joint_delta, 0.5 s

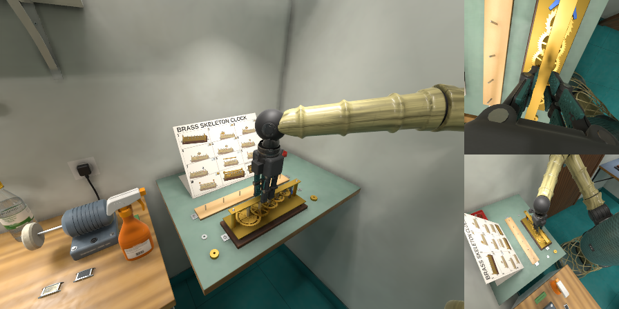R joints 146 54 46 125 -63 -78 129, 565 -251 966, 0 0 -100, -96 -29 0, 22. Torso joints 473. Base. Camera 138 -25 1351, 86 -24 -46, -27 -96 0

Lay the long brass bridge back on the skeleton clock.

R498499497502496505500478 B500500500
